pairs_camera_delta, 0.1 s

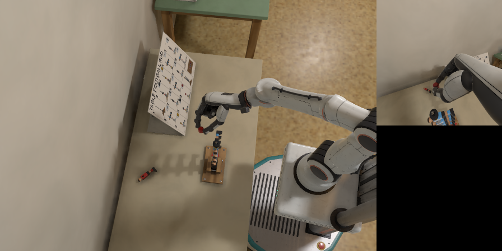R 54 4 1439, -43 75 51, -76 -60 24, 5, tips 22 47 176, 22 83 178, 9 63 89, -14 60 80, -31 59 73. Base. Camera 1759, -4 -36 -93

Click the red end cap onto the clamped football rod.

position x=+43 y=+21 z=-14 rotation rx=-0.7 ry=-3.8 rz=-10.9 grip=-5 thumb thumb_x=+2 thumb_y=+21 thumb_z=-6 index index_x=+3 index_y=-20 index_z=-8 middle middle_x=+0 middle_y=+0 middle_z=+0 ring ring_x=+0 ring_y=+0 ring_z=+0 little little_x=+1 little_y=-1 little_z=+1 | base forward=+0 left=+0 turn_left=+0.0
